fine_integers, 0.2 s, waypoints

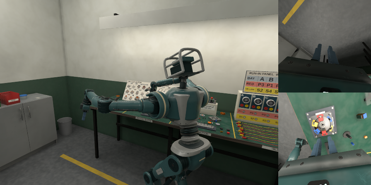R 525 -128 127, 4 0 -100, 50 -87 2, 22. L 495 578 129, 10 24 -96, -96 29 -3, 22. Base. Camera -669 811 611, 82 -53 -23, -54 -84 2
52543,-12793,12727,30252,8096,577,2183,49466,57787,12913,-17337,23298,1950,2183,0,0,0

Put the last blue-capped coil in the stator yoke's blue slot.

54497,-14948,12649,30836,5157,464,2483,49452,57765,12841,-17460,23281,2023,2183,-42,70,-11
